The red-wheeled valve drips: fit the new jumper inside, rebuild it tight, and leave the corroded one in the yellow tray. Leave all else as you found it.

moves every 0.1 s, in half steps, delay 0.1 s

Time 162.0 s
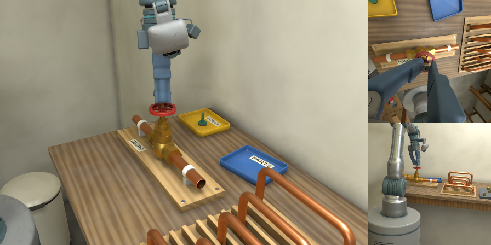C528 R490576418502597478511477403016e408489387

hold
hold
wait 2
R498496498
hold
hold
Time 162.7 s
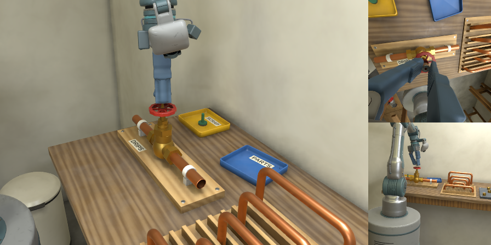C528 R490577418502597477511477403016e409489387

R498498498
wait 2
R496506498
R496512498
R496516498502500498500
R496516498
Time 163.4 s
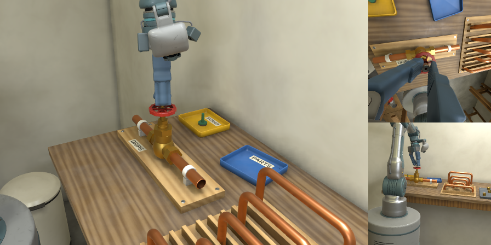C528 R490578418502597478511477403016e408489387

hold
hold
R490506499500548504500
R486504500501598506500
R484504502503624506500
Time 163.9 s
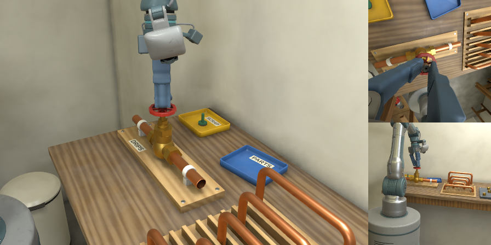C528 R490579418498598478491478403016e409490387

R485504506502626502500
R487504509502628502500
R489504511502628502500
R492504513502628500500
R496504514500628500500
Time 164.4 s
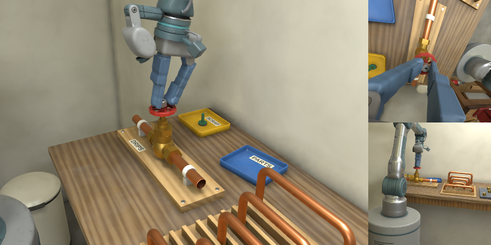C528 R487579419479598494410478463016e416491388

R500504514502628500500
R502504514502626500500
R507504513502626500500
R509504511502628500500
R511504507502628500500
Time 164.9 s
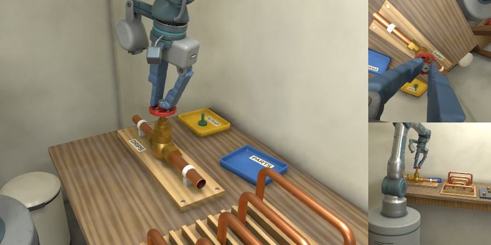C528 R487579422485597516426478563016e412490384

R513504506502628500500
R514504502502628500500
R514504498502628500500
R515504496502624500500
R513504491502622500500
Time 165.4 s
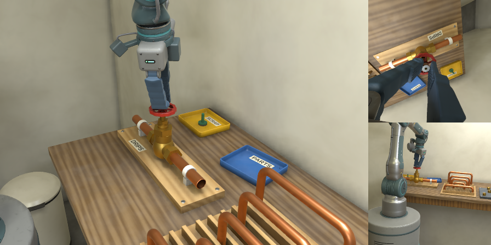C528 R490579423508597521523478595016e400488380

R511502489502620500500
R510502487502618498500
R508502485502616498500
R504502484502616498500
R502504484502618500500
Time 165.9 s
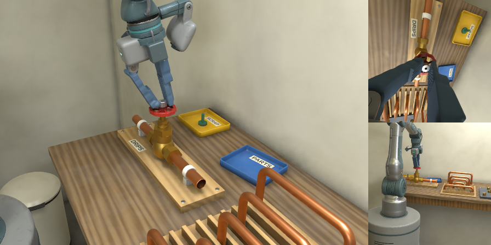C528 R492579422522597505593478530016e396487379

R500502484504622498500
R498502486506598499500
R497502490504554498500
hold
hold
